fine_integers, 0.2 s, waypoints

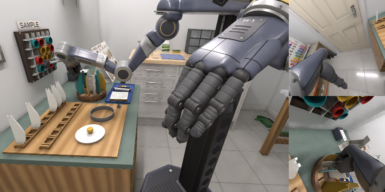R 474 -542 131, -30 -7 -95, 0 -100 7, 0, tips 15 39 125, 16 55 126, 7 45 63, -10 43 56, -22 41 51. L 361 312 358, 0 0 -100, -100 0 0, 96, tips 15 12 123, 21 -106 124, 4 -106 125, -13 -107 122, -28 -104 102. Base. Camera 537 449 485, -43 -79 -44, -89 46 5
47394,-54180,13123,30368,-177,-4679,0,1473,3888,12472,1627,5519,12606,652,4537,6294,-1003,4316,5586,-2187,4146,5127,36078,31153,35836,22204,-22193,14,9600,1509,1203,12307,2107,-10567,12423,401,-10620,12530,-1251,-10689,12155,-2811,-10438,10221,0,0,0

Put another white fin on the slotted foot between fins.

47399,-54180,13082,30367,-165,-4687,129,1473,3488,12472,1527,5919,12606,652,4455,6242,-1015,4344,5566,-2136,4104,5161,36082,31138,35854,22211,-22199,14,9600,1509,1203,12308,2107,-10566,12423,401,-10620,12530,-1251,-10689,12155,-2811,-10438,10221,-10,-9,-2
